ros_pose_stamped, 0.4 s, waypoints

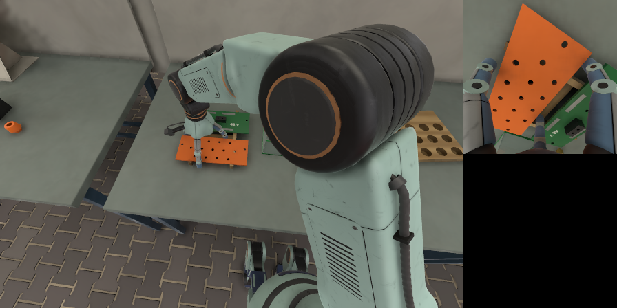R 389 357 879, -1 -1 -100, 100 2 -1, 142, tips 0 -82 146, 70 41 147, -71 41 147. Base. Camera 45 218 1417, 50 6 -86, 12 -99 0
pose: {position: {x: 0.3890, y: 0.3573, z: 0.8787}, orientation: {x: -0.700, y: -0.714, z: 0.004, w: 0.000}}
gripper: {position: 0.1421}
thumb: {thumb_x: 0.0000, thumb_y: -0.0822, thumb_z: 0.1464}
index: {index_x: 0.0704, index_y: 0.0405, index_z: 0.1468}
middle: {middle_x: -0.0711, middle_y: 0.0411, middle_z: 0.1468}
base: {forward: 0.0000, left: 0.0000, turn_left: 0.000}

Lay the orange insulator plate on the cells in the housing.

pose: {position: {x: 0.3892, y: 0.3574, z: 0.8790}, orientation: {x: -0.698, y: -0.716, z: 0.002, w: -0.001}}
gripper: {position: 0.1233}
thumb: {thumb_x: 0.0000, thumb_y: -0.0692, thumb_z: 0.1464}
index: {index_x: 0.0604, index_y: 0.0345, index_z: 0.1468}
middle: {middle_x: -0.0611, middle_y: 0.0351, middle_z: 0.1468}
